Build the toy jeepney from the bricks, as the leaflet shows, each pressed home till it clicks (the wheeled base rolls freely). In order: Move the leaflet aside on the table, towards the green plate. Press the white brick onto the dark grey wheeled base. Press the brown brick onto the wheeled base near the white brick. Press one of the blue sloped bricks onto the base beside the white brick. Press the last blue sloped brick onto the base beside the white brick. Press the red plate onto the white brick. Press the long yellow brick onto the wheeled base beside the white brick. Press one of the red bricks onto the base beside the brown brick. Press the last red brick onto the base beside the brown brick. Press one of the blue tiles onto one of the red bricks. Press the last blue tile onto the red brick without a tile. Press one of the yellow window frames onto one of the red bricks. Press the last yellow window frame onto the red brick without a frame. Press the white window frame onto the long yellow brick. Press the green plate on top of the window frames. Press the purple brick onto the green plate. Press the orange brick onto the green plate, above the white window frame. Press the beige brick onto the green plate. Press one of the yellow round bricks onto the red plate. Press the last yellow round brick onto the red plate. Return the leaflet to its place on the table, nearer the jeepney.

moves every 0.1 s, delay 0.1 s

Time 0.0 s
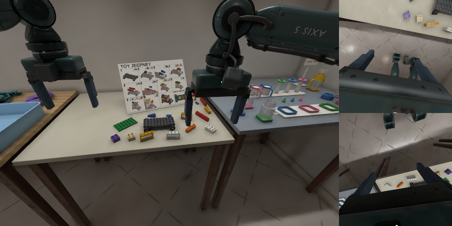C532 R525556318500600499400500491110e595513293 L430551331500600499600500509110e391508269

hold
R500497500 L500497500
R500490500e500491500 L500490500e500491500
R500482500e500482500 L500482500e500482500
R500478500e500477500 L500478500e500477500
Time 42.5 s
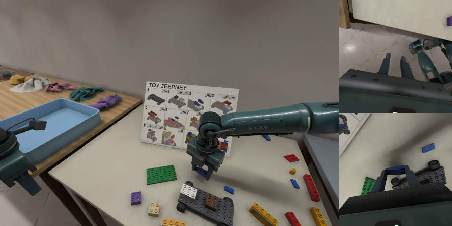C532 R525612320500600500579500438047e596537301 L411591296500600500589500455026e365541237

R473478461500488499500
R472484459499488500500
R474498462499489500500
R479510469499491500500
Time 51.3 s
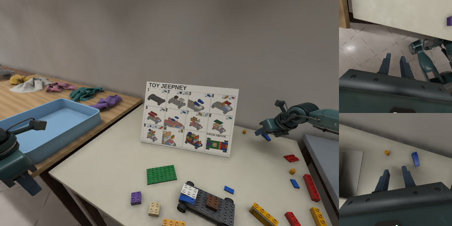C532 R612611376493584554599500514034e623544274 L411591295500600500589500455026e365541236

R542501529506494501500
R527501518
hold
hold
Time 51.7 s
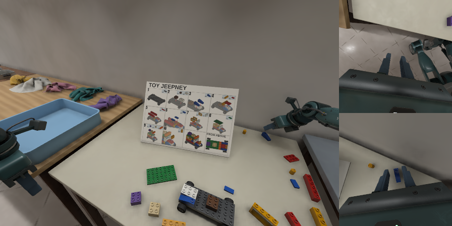C532 R624612384489581557598500519034e619549280 L411591295500600500589500455026e365541236

hold
R499510497
R498520495
R499527496
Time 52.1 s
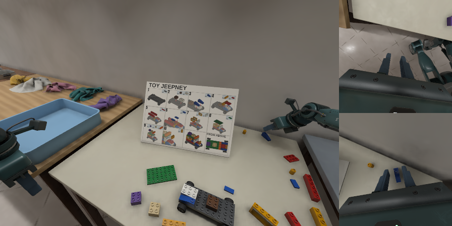C532 R623617383489581557598500519034e619550280 L411591295500600500589500455026e365541236

R500528499
R500520500
R499509500
R500502500
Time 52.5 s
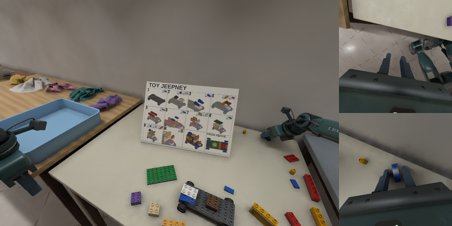C532 R623624382489581557598500519034e618554281 L411591295500600500589500455026e365541236

hold
hold
R500500500500499500466
hold
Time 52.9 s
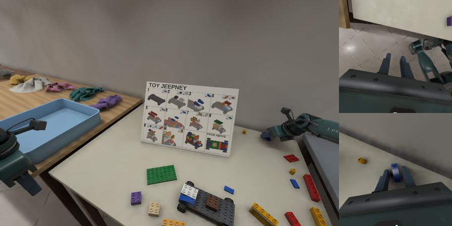C532 R623624382489581558598500519032e618554281 L411591295500600500589500455026e365541236

R500500500
hold
hold
hold
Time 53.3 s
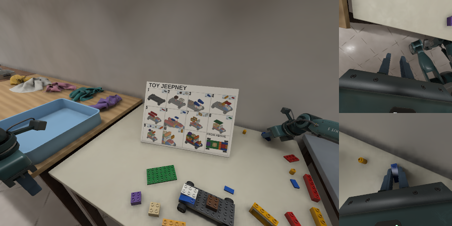C532 R623624382489581557598500519015e618554281 L411591295500600500589500455026e365541236

hold
hold
R489490488500492500500
R477482476500483500500
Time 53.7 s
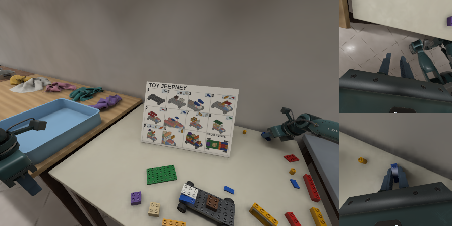C532 R621623381486581557597500523015e619553279 L411591295500600500589500455026e365540236

R469485466500477500500
R464495461500475500500
R462500459500474500500
R462501457499474500500
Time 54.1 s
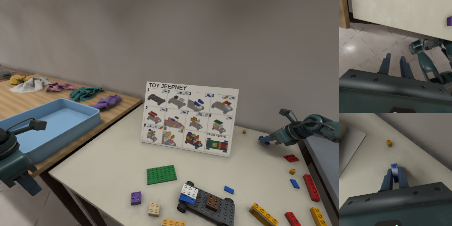C532 R607619365468581549584499555015e627551267 L411591295500600500589500455026e365541236

R462502457499474500500
R462503457499474500500
R463503457500474500500
R463503457499474500500
